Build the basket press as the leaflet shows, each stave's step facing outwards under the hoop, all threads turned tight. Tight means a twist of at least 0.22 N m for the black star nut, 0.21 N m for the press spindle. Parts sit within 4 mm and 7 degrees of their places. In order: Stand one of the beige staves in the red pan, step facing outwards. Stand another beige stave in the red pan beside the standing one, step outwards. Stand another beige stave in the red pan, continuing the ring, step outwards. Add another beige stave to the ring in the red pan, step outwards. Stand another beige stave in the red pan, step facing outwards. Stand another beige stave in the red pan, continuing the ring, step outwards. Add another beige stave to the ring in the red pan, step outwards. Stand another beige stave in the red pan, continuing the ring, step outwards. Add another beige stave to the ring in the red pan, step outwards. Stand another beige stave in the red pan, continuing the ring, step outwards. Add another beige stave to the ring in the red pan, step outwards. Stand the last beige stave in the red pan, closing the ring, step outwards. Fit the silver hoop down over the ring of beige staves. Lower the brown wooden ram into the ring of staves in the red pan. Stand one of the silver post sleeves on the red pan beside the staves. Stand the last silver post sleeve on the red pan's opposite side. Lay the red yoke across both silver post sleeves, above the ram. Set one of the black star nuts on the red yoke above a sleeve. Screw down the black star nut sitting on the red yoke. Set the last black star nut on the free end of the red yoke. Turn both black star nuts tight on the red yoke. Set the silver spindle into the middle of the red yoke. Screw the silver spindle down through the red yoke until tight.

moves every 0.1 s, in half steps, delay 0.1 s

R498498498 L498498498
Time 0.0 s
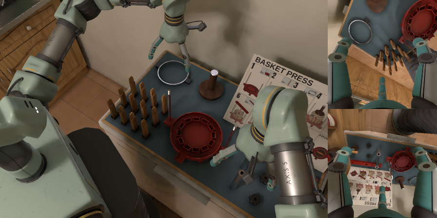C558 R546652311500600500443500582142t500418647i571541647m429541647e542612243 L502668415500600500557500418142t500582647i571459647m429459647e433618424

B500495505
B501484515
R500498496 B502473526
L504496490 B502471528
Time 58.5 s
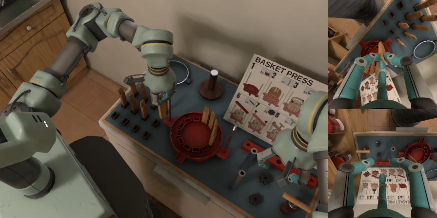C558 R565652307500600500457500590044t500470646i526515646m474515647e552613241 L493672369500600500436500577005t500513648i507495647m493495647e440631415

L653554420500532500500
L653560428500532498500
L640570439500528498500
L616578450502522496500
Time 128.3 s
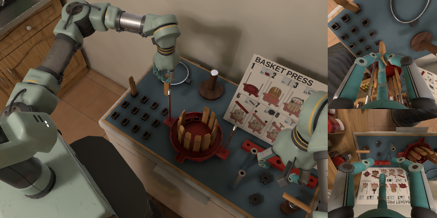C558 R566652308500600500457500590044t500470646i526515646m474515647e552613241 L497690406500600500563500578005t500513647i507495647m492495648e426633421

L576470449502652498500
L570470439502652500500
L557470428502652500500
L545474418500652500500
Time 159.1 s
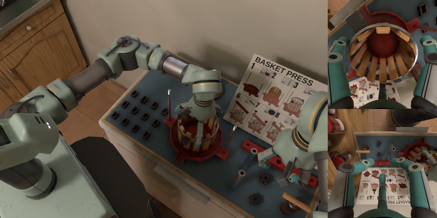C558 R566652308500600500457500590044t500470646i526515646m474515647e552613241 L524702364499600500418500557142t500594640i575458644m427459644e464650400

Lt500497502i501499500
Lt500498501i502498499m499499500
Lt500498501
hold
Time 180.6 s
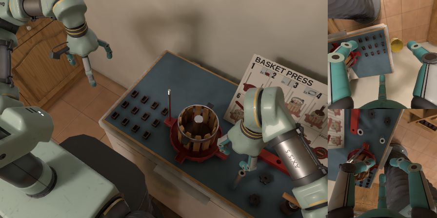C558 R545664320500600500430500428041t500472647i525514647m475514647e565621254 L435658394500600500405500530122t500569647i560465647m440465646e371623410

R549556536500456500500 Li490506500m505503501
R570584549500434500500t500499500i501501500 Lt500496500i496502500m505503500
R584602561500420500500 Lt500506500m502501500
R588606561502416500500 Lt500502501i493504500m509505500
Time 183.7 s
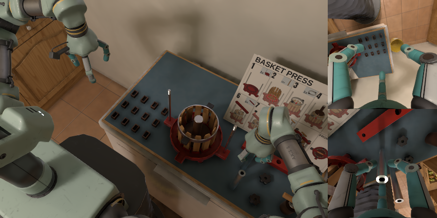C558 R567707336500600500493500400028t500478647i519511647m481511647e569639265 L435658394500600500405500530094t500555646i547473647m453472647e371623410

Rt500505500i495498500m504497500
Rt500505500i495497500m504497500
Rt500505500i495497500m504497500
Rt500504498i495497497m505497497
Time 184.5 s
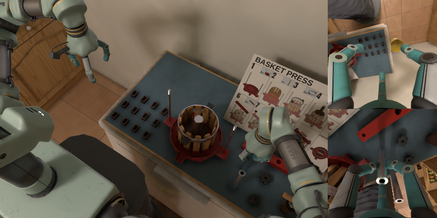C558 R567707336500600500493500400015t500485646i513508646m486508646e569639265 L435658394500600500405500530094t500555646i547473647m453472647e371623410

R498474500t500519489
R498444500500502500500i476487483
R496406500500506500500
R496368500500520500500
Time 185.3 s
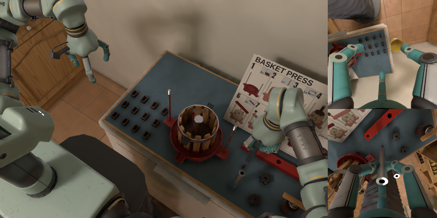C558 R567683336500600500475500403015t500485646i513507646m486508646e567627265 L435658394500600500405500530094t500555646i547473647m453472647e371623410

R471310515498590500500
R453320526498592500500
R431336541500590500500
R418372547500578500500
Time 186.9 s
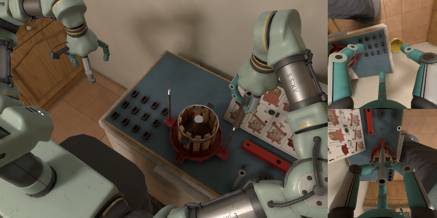C558 R549642347500600500410500457015t500485646i513507646m486508646e557604280 L434658394500600500405500530094t500555646i547473647m453472647e371623410

R500508490504500504500
R500510494
R498510496
R498512498
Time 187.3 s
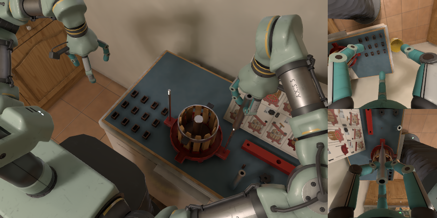C558 R549643346498600502410499457015t500485646i512508646m486508646e559606278 L435658394500600500405500530094t500555646i547473647m453472647e371623410

R498512498
R498516498
R500496498
hold
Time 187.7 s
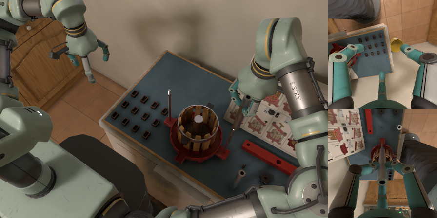C558 R549644346498600503410499457014t500486645i512508646m485508646e559607278 L434658394500600500405500530094t500555646i547473647m453472647e371623410

R502496500
hold
hold
hold
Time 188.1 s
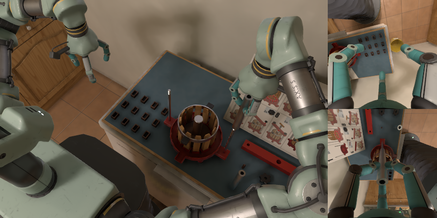C558 R549644346498600502410499457014t500486645i512508646m485508646e559607278 L435658394500600499405500530094t500555646i547473647m453472647e371623410

R498490496502500498500
R500484496
R500484496
hold
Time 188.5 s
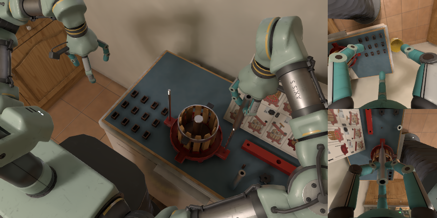C558 R549643346499600503410500457014t500486645i512508646m485508646e558606278 L435658394500600500405500530094t500555646i547473647m453472647e371623410

hold
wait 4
R498500498500500502500
R498506500500500504500
R498510500
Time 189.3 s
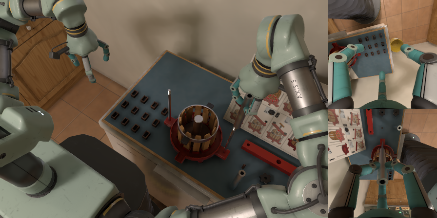C558 R549642346498600503410500457014t500486645i512508646m485508646e559606278 L435658394500600500405500530094t500555646i547473647m453472647e371623410

R498512500
R498512500t499518490i476488484m526485481
R498512498
R498512498
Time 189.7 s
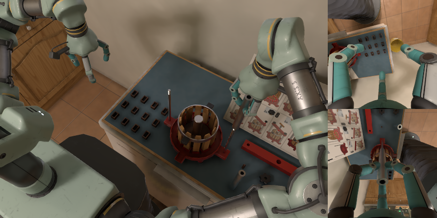C558 R549644346497600503410498457014t500486645i512508646m485508646e559608278 L435658394500600500405500530094t500555646i547473647m453472647e371623410

R498512498
R500512498
R500512498
R498512498
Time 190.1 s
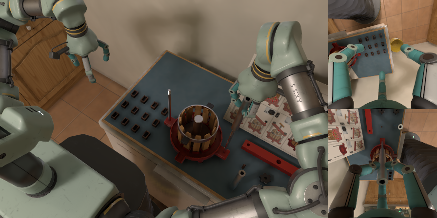C558 R549647346497600503410498457014t500486645i512508646m485508646e560609278 L435658394500600500405500530094t500555646i547473647m453472647e371623410

R498512498
R498512498
R498512496
R498508496
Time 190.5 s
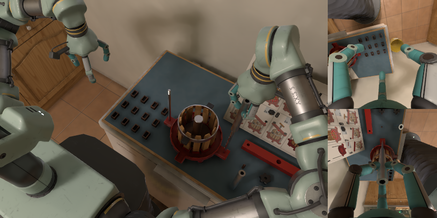C558 R550649346497600503410498457014t500486645i512508646m485508646e561611278 L435658394500600500405500530094t500555646i547473647m453472647e371623410

hold
hold
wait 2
Rt499518490i476489484m527486481
hold
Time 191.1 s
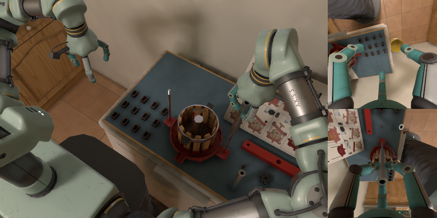C558 R550650346497600503410498457014t500486645i512508646m485508646e561611278 L435658394500600500405500530094t500555646i547473647m453472647e371623410

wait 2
R498506498t499518491
R498518498t499518491
R498538498t499518490
R498558498
R498582496t499518490i476488485
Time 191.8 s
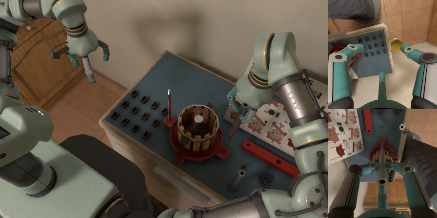C558 R549655346497600503410499457015t500486646i512508646m485508646e562615277 L435658394500600500405500530094t500555646i547473647m453472647e371623410

R498600496500500502500t499518490
R498612498t499518490
R498618498t499518490i476488484
R498620498t499518490
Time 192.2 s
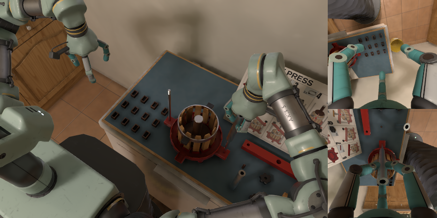C558 R550672346496600503410498457015t500486646i512508646m485508646e566625277 L435658394500600500405500530094t500555646i547473647m453472647e371623410

R498618496t499518490
R498604496t499518490
R498588496t499518490
R498566496t499518490
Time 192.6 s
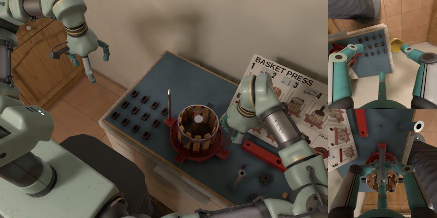C558 R549687347496600503410498457015t500486646i512508646m485508646e568632276 L435658394500600500405500530094t500555646i547473647m453472647e371623410

R498548496t499518490
R498534496t499518490
R498524496t498518490i477488485
Rt498518490m528486480
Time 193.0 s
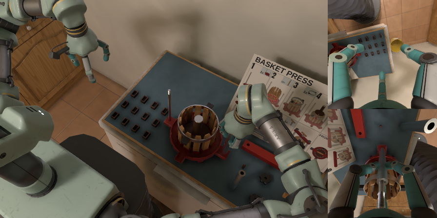C558 R549696347496600503410498457015t500486646i512508646m485508646e569638276 L435658394500600500405500530094t500555646i547473647m453472647e371623410

Rt498518490
Rt498518490
Rt498518490
Rt498518490
Rt498518490
Rt499513493i482491490m522489487 Lt500496500i497502500m503502500
Rt500505498i494497497m508496496 Lt500488500i490506500m510506500
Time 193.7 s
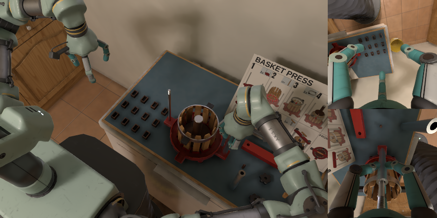C558 R549696347496600503410498457015t500486646i512508646m485508646e569639276 L434658394500600500405500530094t500555646i547473647m453472647e371623410

R500500496t500499500i501500500m499500500
R500498496t500498500i502501500m499501500 Lt500488500i490506500m510506500
Rt500497500i503502500m498502500 Lt500488500i489506500m510506500
Rt500496500i504502500m498502500 Lt500493500i493504500m507504500
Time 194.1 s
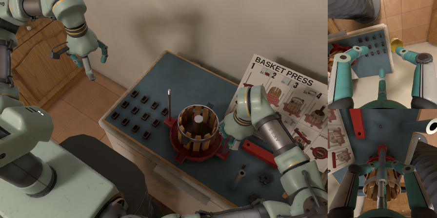C558 R549697346496600503410498457019t500483646i514509646m483509647e569639276 L435658394500600500405500530067t500541647i537479647m464479647e371623410

R498492498t500491500i508505500m493505499 Lt500496499i494503498m506504498
R498482498t500492500i508504500m493504500 Lt500497500i497502500m503502500
R498470500m496502500 Lt500497499i495503499m504503499
R498442500 Lt500492498i490506497m510506497
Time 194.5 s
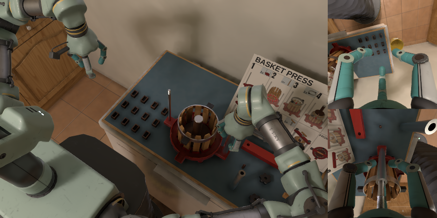C558 R549695346496600503410498457037t500474646i522513646m476514646e569638276 L435658394500600500405500530051t500533646i529484646m471483646e371623410

R498416500 Lt500499500i498501500m502501500
R498394498 Lt500495499i494503498m507504498
R498388496500498500500t500499500 Lt500503502i504497502m496498502
R495406486500494498500
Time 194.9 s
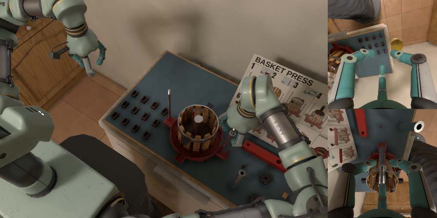C558 R550684346496600503410498457038t500474646i523514646m476513646e568633276 L435658394500600500405500530039t500529645i523487645m477487645e371623410

R495432472500486498500 Lt500503501
R496474444500468498500
R499512418498450496500 Li501500500
R510550394498430496500
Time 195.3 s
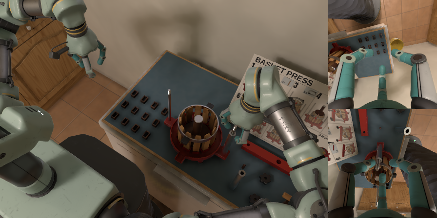C558 R549674342497600503414499448038t500473646i523514646m476513646e567626273 L434658394500600500405500530047t500532647i527484647m473484647e371623410

R522574381498418494500
R530584387498418496500
R532584401498426496500
R525568429498446498500
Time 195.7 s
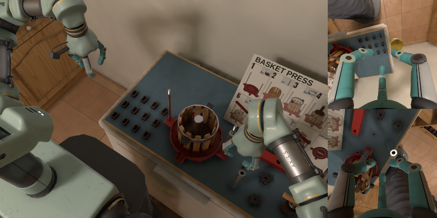C558 R553685325499600501442500419038t500473646i523514646m476513646e568632258 L435658394500600500405500530048t500532646i528484647m472484647e371623410

R516552455498466498500
R507530476
hold
hold
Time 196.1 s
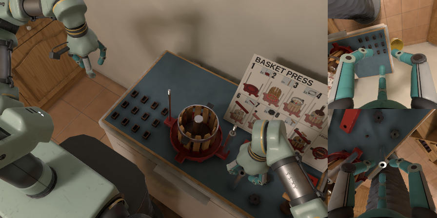C558 R556693317500600500459500409038t500473646i523514646m476513646e568637248 L435658394500600500405500530048t500532646i528484647m472484647e371623410

hold
hold
R496504498
R494512500
R492528500
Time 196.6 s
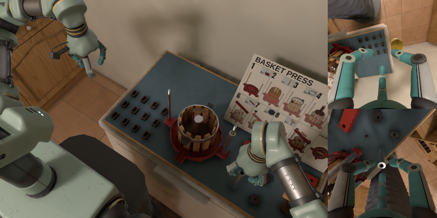C558 R555695317500600500459500409038t500473646i523514646m476513646e568637248 L435658394500600500405500530048t500532646i528484647m472484647e371623410

R492542500
R492554500
R494558498
R496548498502500500500
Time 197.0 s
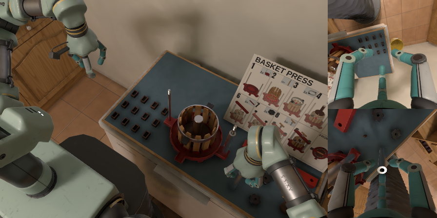C558 R555702317500600499459499409038t500473646i523514646m476513646e568640248 L435658394500600500405500530048t500532646i528484647m472484647e371623410

R498536498
R498520498
hold
hold
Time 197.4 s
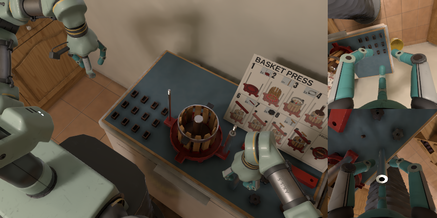C558 R555707317500600500459500409038t500473646i523514646m476513646e568642248 L435658394500600500405500530048t500532646i528484647m472484647e371623410

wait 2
Rt500504500i497498500m504498500
hold
Rt500504500m504498500
Rt500504500i497498500m504498500
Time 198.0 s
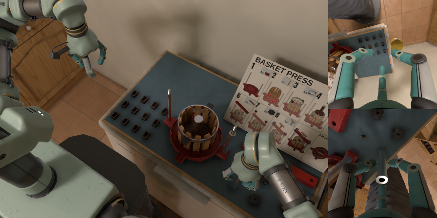C558 R555707317500600500459500409033t500476646i521513646m479512646e568643248 L435658394500600500405500530048t500532646i528484647m472484647e371623410

Rt500504500i497498500m504498500
Rt500504500i497498500m504498500
Rt500504500i497498500m504498500
Rt500504500i497498500m504498500
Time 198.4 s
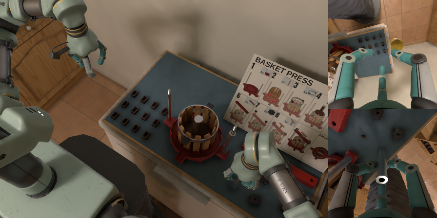C558 R555707317500600500459500409024t500480646i518511646m483510646e568643248 L435658394500600500405500530048t500532646i528484647m472484647e371623410

Rt500504500i497498500m504498500
Rt500504500i496498500m504497500
Rt500503498i495497498m505497497
Rt500511494i485492492m515491491
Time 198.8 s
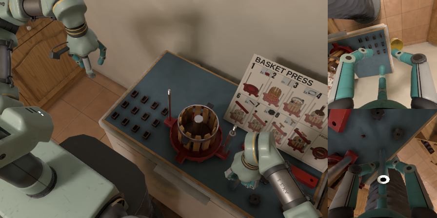C558 R555707317500600500459500409018t500484647i516509647m486508647e568643248 L435658394500600500405500530048t500532646i528484647m472484647e371623410

Rt500518489i477487484m524487483
Rt500519489i475486482m525486482
R498488500m524487483
R498476500i476486483
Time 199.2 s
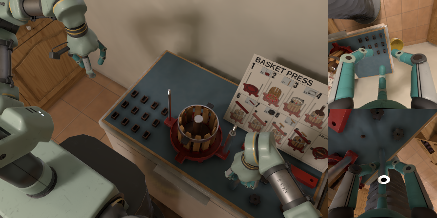C558 R555707317500600500459500409014t500486645i515509646m488507645e568643248 L435658394500600500405500530048t500532646i528484647m472484647e371623410

R496448500500498500500e498474508
R494414502500494500500m524488484
R482382513500472500500
R463360531500440500500
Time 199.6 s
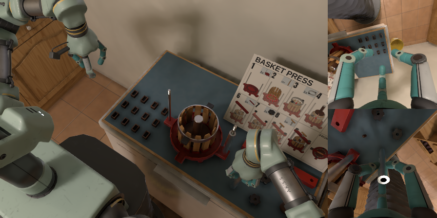C558 R555702317500600500460500408014t500486645i515508646m488506645e568640248 L435658394500600500405500530048t500532646i528484647m472484647e371623410

R438354552500408500500
R419360573500386500500
R403372586500376498500
R394382596500370498500
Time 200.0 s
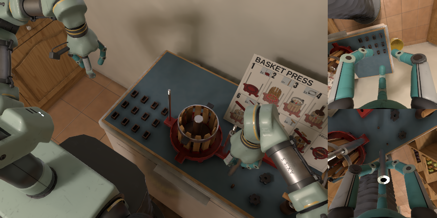C558 R546678326500600500506500400014t500486645i515508646m488506645e567625261 L435658394499600500405500530048t500532646i528484647m472484647e371623410

R390390600500370500500
R386394604500368500500
R388400608500368500500
R388404612500368500500
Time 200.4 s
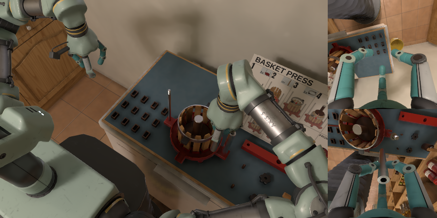C558 R532663340500600500562500421014t500486645i515508646m488506645e562614277 L435658394499600500405500530048t500532646i528484647m472484647e371623410

R390410618500368500500
R395414624500368500500
R399420626500372500500t500518490i476485483m524489484
R403428628500378502500
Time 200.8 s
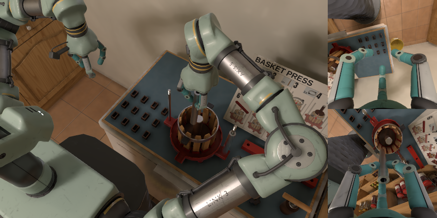C558 R515649358500600500598499480014t500486645i515508646m488506645e549601297 L434658394500600500405500530048t500532646i528484647m472484647e371623410

R412442615500400502500
R428460597502430500500
R449482568502460500500
R471504537
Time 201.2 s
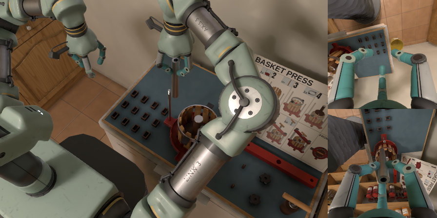C558 R501640377500600499594500535014t500486645i515508646m488507645e532594315 L434658394500600500405500530048t500532646i528484647m472484647e371623410

R489514514
R498514502
hold
hold
